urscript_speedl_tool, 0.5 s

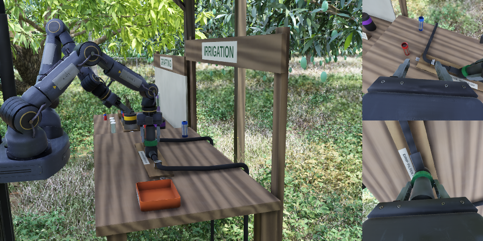R -149 419 1557, 0 100 0, 100 0 1, 58. L -287 314 1742, 64 67 38, 51 0 -86, 68. Base. Camera 515, -1 21 98, 100 3 0

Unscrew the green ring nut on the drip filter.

speedl(in_tool([0.001, 0.000, -0.001, 0.00, 0.00, -2.17]), a=5) # right
rq_move(143) # right
speedl(in_tool([0.000, 0.000, 0.000, 0.00, 0.00, 0.00]), a=5) # left
rq_move(98) # left
set_base([0.000, 0.000, 0.000])
